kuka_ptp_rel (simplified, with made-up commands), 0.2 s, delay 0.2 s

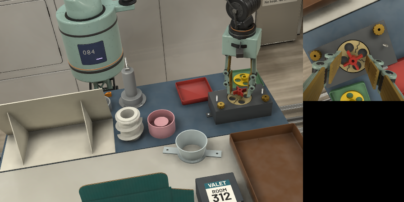R joints -41 49 91 0 40 72, 676 561 109, 0 0 -100, -51 -86 0, 60. Torso joints 156. Camera 1817 169 1037, -78 4 -63, 13 99 -10

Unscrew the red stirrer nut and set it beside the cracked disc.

PTP_REL {A1 0.01, A2 0.00, A3 0.00, A4 -0.03, A5 0.04, A6 8.26}
